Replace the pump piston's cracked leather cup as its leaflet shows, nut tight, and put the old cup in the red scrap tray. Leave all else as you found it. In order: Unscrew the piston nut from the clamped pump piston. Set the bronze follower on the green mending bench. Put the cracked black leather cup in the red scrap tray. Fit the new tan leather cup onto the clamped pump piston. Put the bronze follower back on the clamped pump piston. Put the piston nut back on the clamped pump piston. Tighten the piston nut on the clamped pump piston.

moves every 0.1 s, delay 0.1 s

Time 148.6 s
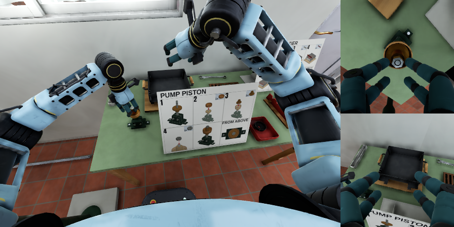C552 R506554349474570567594500535057t519463631i519537631m481537631r481463631e583557303 L451610335500600500588500452024t519520631i519480631m481480631r481520631e397570282

L509500496500444500500
L506501498500462500500t500495500i500504500m500504500r500495500
L503501499500480500500i500504500m500504500r500497500
Lt500497499i500503499m500504499r500496499
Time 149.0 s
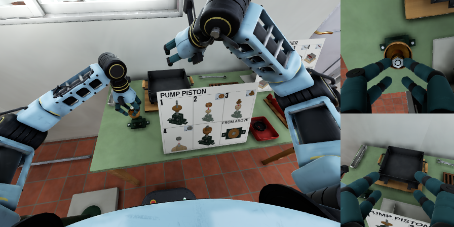C552 R506554349474569567594500535057t519463631i519537631m481537631r481463631e583557303 L453609334500600500600500503016t519516632i519484631m481484631r481515631e399571283

Lt500494497i500507497m500508497r500492497
Lt500491496i500510495m500510495r500489495
Li500510496m500508496
Lt500491497i500510497m500506498r500494498
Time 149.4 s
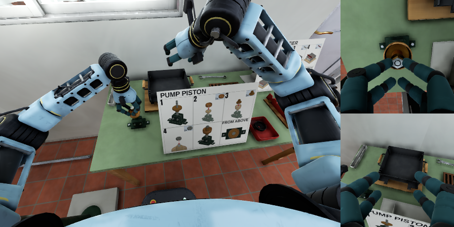C552 R506554349474569567594500535057t519463631i519537631m481537631r481463631e583557303 L453610334500600500600500505012t519514630i519486630m481492627r481506627e399572283

L498500499500508500500
L496500499500523500500
L493500500500541500500i500511496
L491500501500556500500e494491498
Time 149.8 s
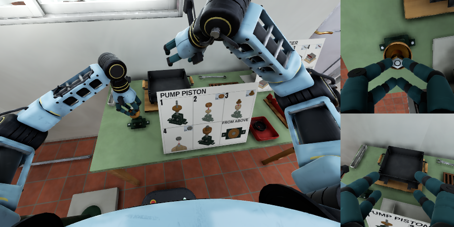C552 R506554349474569567594500535057t519463631i519537631m481537631r481463631e583557303 L452610334500600500599500484012t519514631i519486630m481493628r481506628e399571282

L490500504500566500500
L490500506501571500500
L492500508500573500500
L493500509500573500500
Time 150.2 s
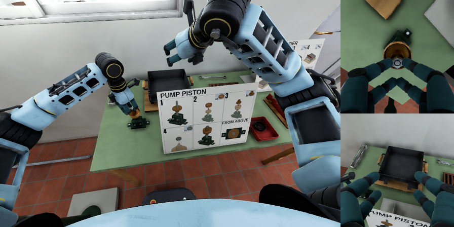C552 R506554349474569567594500535057t519463631i519537631m481537631r481463631e584558303 L450610336500600500567500426012t519514631i519486630m481493628r481506628e397569282

L496500510500573500500
L498501511500573500500e504493505
L501500511501573500500e505492506
L503500510501573500500e505491506
